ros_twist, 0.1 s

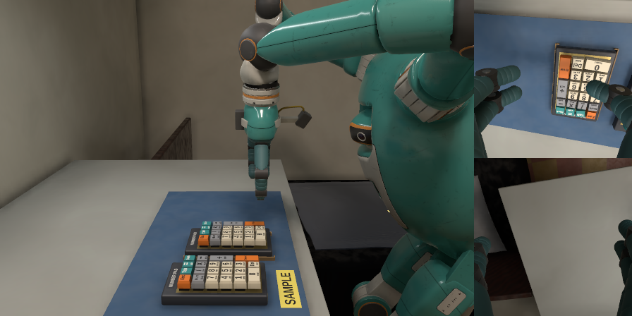R 391 -133 221, 0 0 -100, 0 100 0, 126, tips 0 -75 146, 12 74 147, -12 74 147. L 382 350 118, 2 -16 -99, -10 98 -16, 65, tips 0 42 140, 12 -40 142, -12 -40 142. Camera 337 1071 349, 11 -96 -25, -99 -12 -1

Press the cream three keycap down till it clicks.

right_twist: {linear: {x: 0.001, y: 0.001, z: 0.000}, angular: {x: 0.00, y: 0.00, z: 0.00}}
right_gripper: {position: 0.126}
right_thumb: {thumb_x: 0.000, thumb_y: 0.000, thumb_z: 0.000}
right_index: {index_x: 0.000, index_y: 0.000, index_z: 0.000}
right_middle: {middle_x: 0.000, middle_y: 0.000, middle_z: 0.000}
left_twist: {linear: {x: -0.103, y: 0.068, z: 0.139}, angular: {x: 0.49, y: 0.04, z: 0.00}}
left_gripper: {position: 0.111}
left_thumb: {thumb_x: 0.000, thumb_y: 0.081, thumb_z: 0.003}
left_index: {index_x: 0.000, index_y: -0.103, index_z: 0.006}
left_middle: {middle_x: 0.000, middle_y: -0.103, middle_z: 0.006}
